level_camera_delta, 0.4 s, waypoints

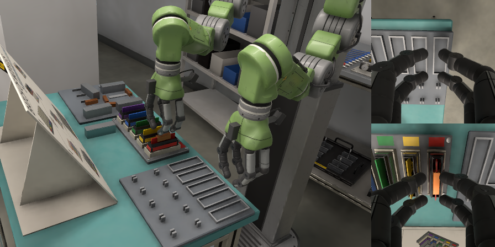R -14 456 753, 0 100 0, 58 0 -82, 17, tips 18 -16 146, 18 16 147, -18 16 146, -18 -16 146. L 156 447 564, 0 100 0, 52 0 -85, 13, tips 19 14 146, 18 -15 146, -18 -15 146, -18 15 146. Base. Camera 542, 5 51 86, 100 -10 0

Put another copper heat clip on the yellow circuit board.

R466492582501455500501t500500500i500500500m500500500r500501500 L500499501500500500501t500500500i500500500m500499500r500500500 B500500500
